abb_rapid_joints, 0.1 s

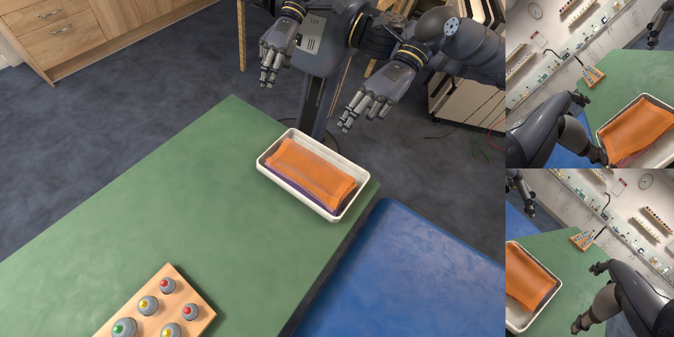R joints 119 6 -83 123 71 -97 107, 375 84 247, 23 4 -97, 96 17 23, 96, tips 15 -11 123, 24 105 124, 7 105 125, -10 40 66, -22 39 59. L joints 93 101 -57 143 88 -71 39, 373 322 248, 23 -3 -97, -97 12 -23, 96, tips 15 11 123, 24 -105 124, 6 -105 125, -10 -40 66, -21 -39 60. Torso joints 544. Base. Camera 855 425 679, -41 -37 -83, -66 75 0
T_ROB_R: MoveAbsJ [119.0,6.1,-83.5,123.4,71.3,-97.4,107.1], vmax, fine, tool0;
T_ROB_R: g_MoveTo 96.0;
T_ROB_R: Set_thumb [14.8,-11.0,123.4];
T_ROB_R: Set_index [24.0,104.7,124.4];
T_ROB_R: Set_middle [6.6,105.3,125.2];
T_ROB_R: Set_ring [-10.0,40.1,66.2];
T_ROB_R: Set_little [-21.6,38.8,59.4];
T_ROB_L: MoveAbsJ [93.1,101.1,-57.3,142.6,88.2,-71.4,38.9], vmax, fine, tool0;
T_ROB_L: g_MoveTo 96.0;
T_ROB_L: Set_thumb [14.6,11.0,123.3];
T_ROB_L: Set_index [24.1,-104.6,124.4];
T_ROB_L: Set_middle [6.1,-105.5,125.4];
T_ROB_L: Set_ring [-9.8,-40.0,66.3];
T_ROB_L: Set_little [-21.1,-38.7,59.8];
Set_torso [543.8];
Set_base [0.0,0.0,0.0];

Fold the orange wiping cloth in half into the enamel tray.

T_ROB_R: MoveAbsJ [121.2,6.9,-83.8,124.4,72.7,-96.6,107.6], vmax, fine, tool0;
T_ROB_R: g_MoveTo 95.4;
T_ROB_R: Set_thumb [15.0,-12.7,123.1];
T_ROB_R: Set_index [24.0,105.7,124.2];
T_ROB_R: Set_middle [5.8,106.8,125.1];
T_ROB_R: Set_ring [-10.1,40.4,66.1];
T_ROB_R: Set_little [-21.1,39.0,59.2];
T_ROB_L: MoveAbsJ [93.8,101.4,-56.6,143.0,89.2,-71.3,38.8], vmax, fine, tool0;
T_ROB_L: g_MoveTo 95.7;
T_ROB_L: Set_thumb [14.8,11.8,123.0];
T_ROB_L: Set_index [24.0,-105.6,124.2];
T_ROB_L: Set_middle [6.0,-106.9,125.3];
T_ROB_L: Set_little [-20.8,-38.6,59.8];
